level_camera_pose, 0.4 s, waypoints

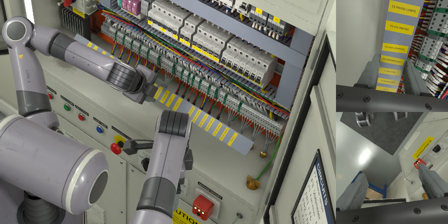R 59 1052 723, 0 100 0, -12 0 99, 94. L 27 1159 1129, 42 74 52, 46 -67 58, 43. Camera 1260, 4 74 67, 100 -6 0
R515763431500600500488500599094 L507790532542574552546433558043

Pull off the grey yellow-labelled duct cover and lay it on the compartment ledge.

L501798532526591532556459572033
